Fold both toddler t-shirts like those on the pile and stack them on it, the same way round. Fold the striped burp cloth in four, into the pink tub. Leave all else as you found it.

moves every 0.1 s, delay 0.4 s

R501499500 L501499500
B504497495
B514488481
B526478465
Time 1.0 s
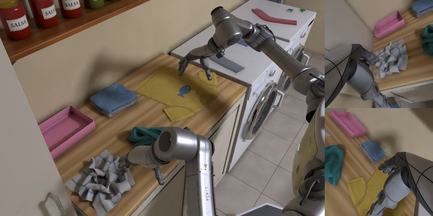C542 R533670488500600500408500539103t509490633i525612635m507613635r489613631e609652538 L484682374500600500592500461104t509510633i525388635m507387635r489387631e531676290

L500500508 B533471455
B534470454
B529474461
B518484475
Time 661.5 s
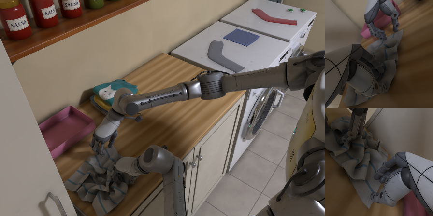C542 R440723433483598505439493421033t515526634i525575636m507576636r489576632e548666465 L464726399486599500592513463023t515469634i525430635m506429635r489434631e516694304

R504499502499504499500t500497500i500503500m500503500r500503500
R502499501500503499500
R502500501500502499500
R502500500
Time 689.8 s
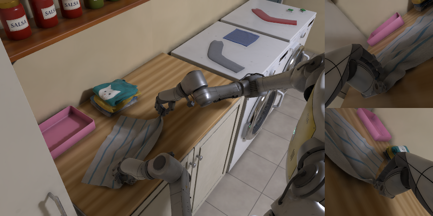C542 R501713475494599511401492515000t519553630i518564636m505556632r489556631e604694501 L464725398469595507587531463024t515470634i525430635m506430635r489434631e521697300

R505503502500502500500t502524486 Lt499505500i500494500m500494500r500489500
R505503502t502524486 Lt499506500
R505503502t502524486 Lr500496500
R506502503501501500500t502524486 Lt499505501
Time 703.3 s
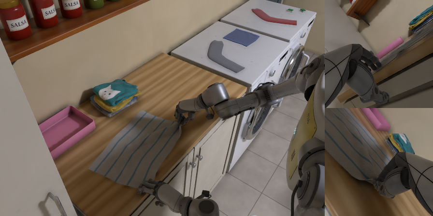C542 R522720468495599512404492527000t519553630i517564636m505556632r489556631e620703496 L488734386439573531564569465067t512491634i525407635m506407635r489406631e555708277

R503499498500501500500t502524486 L505502498503500505500
Rt502524486 L503501499502500503500
Rt502524486
Rt502524486
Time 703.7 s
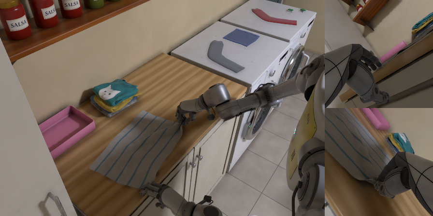C542 R523720467495599512404492528000t519553630i517564636m505556632r489556631e621704495 L489735385432565535557576469067t512491634i525407635m506408635r489406631e558709276

Rt502524486
Rt502524486 Lt500501500i500499500m500498500r500499500
Rt502524486 L501497500
Rt502524486 L501494500t500502500i500498500m500497500r500498500
Rt502524486 L501494499t500502500i500498500r500498500
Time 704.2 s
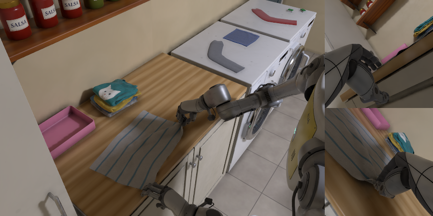C542 R524720467495599512405492529000t519553630i517564636m505556632r489556631e621704495 L490735385430562536554579471067t512491634i525407635m506408635r489406631e559709276

Rt502524486 L501495499t500502500i500498500m500498500r500498500
Rt502524486 L501497500499500500500t499503500i500497500m500497500r500497500
Rt502524486 L501498501m500498500
Rt502524486 L501499502499499499500t499504500i500496500m500496500r500496500
Rt502524486 L501499503m500498500
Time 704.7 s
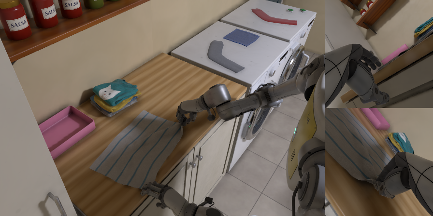C542 R524720467495599512405492529000t519553630i517564636m505556632r489556631e621704495 L490734385430562536554579471071t511493634i525405635m507405635r489405631e559709275

Rt502524486 L501499503499499500500t499505500i500496500m500496500r500496500
Rt502524486 L501499503498499500500t500503500
Rt502524486 L500499502t499504500i500496500m500495500r500496500
Rt502524486 L499498502499499499500m500497500
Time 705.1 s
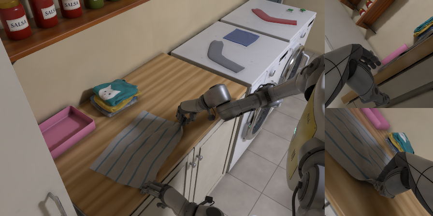C542 R524720467495599512405492529000t519553630i517564636m505556632r489556631e621704495 L490733385430563535555578470078t511496634i525402636m507402635r489401631e559709276

Rt502524486 L498499503
Rt502524486 L497499504
Rt502524486 L496500504
Rt502524486 L494500504
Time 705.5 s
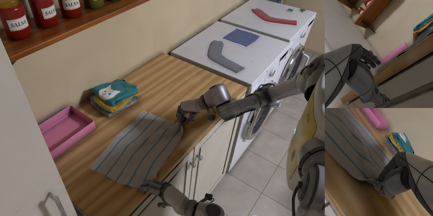C542 R524720467495599512405492529000t519553630i517564636m505556632r489556631e621704495 L490733386430564533556577469087t510501634i525398636m507397636r489397631e560710278

Rt502524486 L494501504
Rt502524486 L494501503
Rt502524486 L496501502
Rt502524486 L498501502
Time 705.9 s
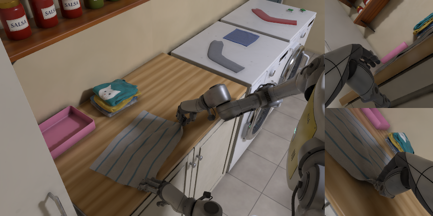C542 R524720467495599512405492529000t519553630i517564636m505556632r489556631e621704495 L489733388431565532557576469091t510503634i525396636m507396636r489395631e559711280

Rt502524486 L499502501
Rt502524486 L500503501
Rt502524486 L500505500e496499501
Rt502524486 L501505500
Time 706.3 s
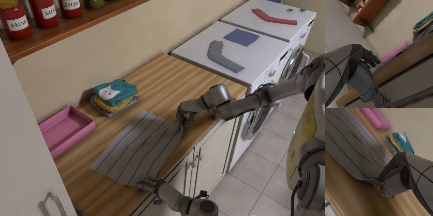C542 R524720467495599512405492529000t519553630i517564636m505556632r489556631e621704495 L486734389431565532557576469091t510503634i525396636m507396636r489395631e557712281

Rt502524486 L500504500
Rt502524486 L501503500
Rt502524486
Rt502524486 L501500499
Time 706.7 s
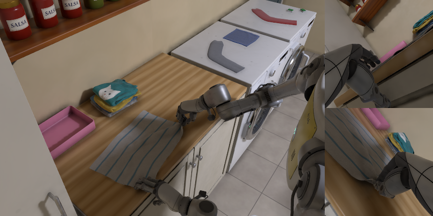C542 R524720467495599512405492529000t519553630i517564636m505556632r489556631e621704495 L485736390431564532557576469091t510503634i525396636m507396636r489395631e557712282

Rt502524486
Rt502524486
Rt502524486
Rt502524486 L501500500
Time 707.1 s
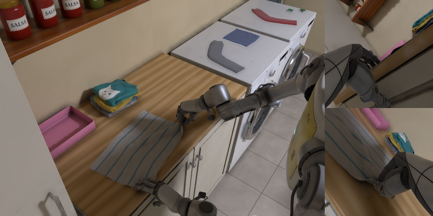C542 R524720467495599512405492529000t519553630i517564636m505556632r489556631e621704495 L485737390431564532557576469091t510503634i525395636m507395635r489395631e556712282

Rt502524486
Rt502524486
Rt502524486 L502500499
Rt502524486
Rt502524486 L502499499
Rt502524486 L502499498
Rt502524486 L502500498i500502500
Rt502524486 L503500498
Rt502524486 L503499498m499502499
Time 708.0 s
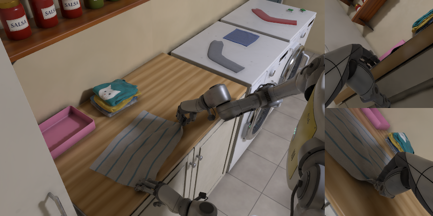C542 R524720467495599512405492529000t519553630i517564636m505556632r489556631e621704495 L485737390431564532557576469092t510503634i525394635m507395635r489395631e557712282

Rt502524486 L503499498
Rt502524486 L503500497
Rt502524486 L504500497m500501500
Rt502524486 L504500497
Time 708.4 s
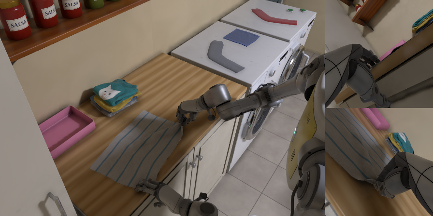C542 R524720467495599512405492529000t519553630i517564636m505556632r489556631e621704495 L486737389431564532557576469092t510503634i525395635m507394635r489395631e557712282

Rt502524486 L504500497i501502501m501501501
Rt502524486 L504499496
Rt502524486 L505499496
Rt502524486 L505500496
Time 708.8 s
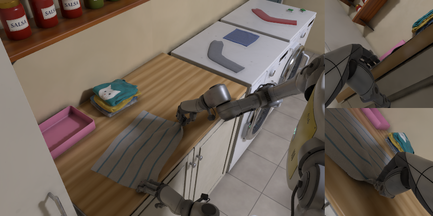C542 R524720467495599512405492529000t519553630i517564636m505556632r489556631e621704495 L487737388431564532557576469091t510503634i525395635m506396634r489395631e558711281

Rt502524486 L505500496i499503500
Rt502524486 L505500496
Rt502524486 L506500495
Rt502524486 L506500495
